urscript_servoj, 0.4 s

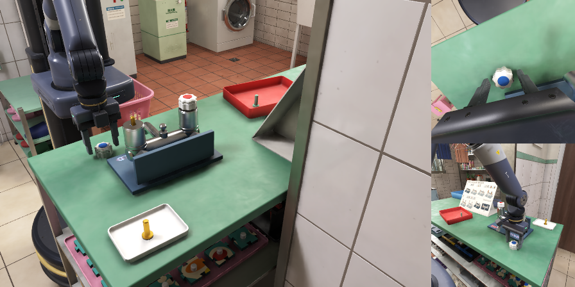R joints 12 40 100 1 40 -9, 456 -83 29, 0 1 -100, 6 100 1, 62. Torso joints 525. Base. Camera 1280 -358 552, -66 53 -54, 63 78 1
servoj([0.2119, 0.6975, 1.7436, 0.0162, 0.7025, -0.1646])
rq_move(112)
set_torso([0.525])
set_base([0.000, 0.000, 0.0000])

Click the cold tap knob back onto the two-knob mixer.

servoj([0.2113, 0.7312, 1.7439, 0.0170, 0.6664, -0.1648])
set_base([0.000, 0.000, -0.0001])
